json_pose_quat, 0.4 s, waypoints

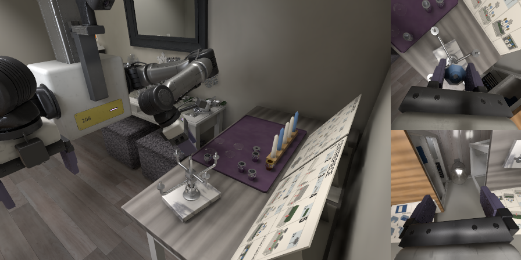R 500 -340 332, 0 0 -100, 0 100 0, 94. L 539 26 229, 38 32 -87, 64 -76 0, 40. Base. Camera 905 -400 593, -55 68 -48, 79 62 -2
{"right": {"position": [0.500, -0.340, 0.332], "rotation": [0.001, 0.000, -1.000, -0.001], "gripper": 0.094}, "left": {"position": [0.539, 0.026, 0.229], "rotation": [0.089, -0.908, -0.331, -0.242], "gripper": 0.040}, "base": [0.000, 0.000, 0.000]}

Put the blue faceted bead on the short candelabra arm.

{"left": {"position": [0.544, 0.031, 0.218], "rotation": [0.088, -0.908, -0.331, -0.243], "gripper": 0.030}}
